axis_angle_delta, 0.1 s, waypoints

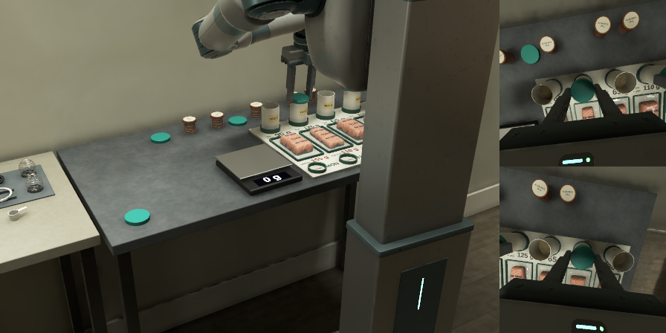R 607 -325 101, 10 1 -100, 9 -100 0, 58. L 587 -115 101, 10 1 -99, 9 -100 0, 58. Base. Camera -921 709 761, 81 -35 -47, -40 -92 -1

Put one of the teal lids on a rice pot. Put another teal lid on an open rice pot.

right position: 0.2 0.1 -0.3; rotation: -0.09 1.00 0.00 4.4; gripper: 4.8
left position: 0.2 -0.1 -0.4; rotation: -0.08 1.00 0.00 5.8; gripper: 4.8
base: 0.0 0.0 0.0
